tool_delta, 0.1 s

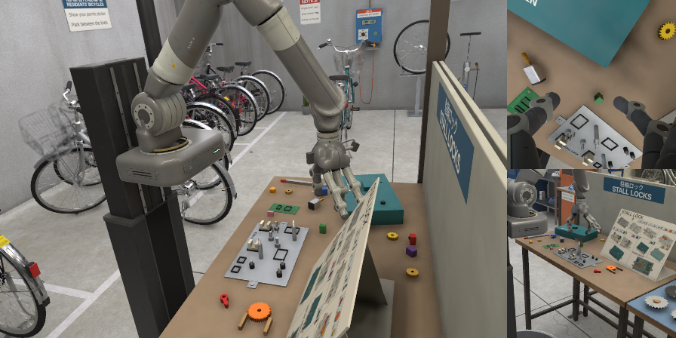R 170 501 954, -1 100 0, 36 0 -93, 82, tips 0 -61 176, 30 125 157, 0 45 178, -30 125 157. Base. Camera 599, -4 38 93, 99 10 0

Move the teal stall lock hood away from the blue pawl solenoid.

R554483496500500462481t500510500i500500500m500488500r500500501 B500500500
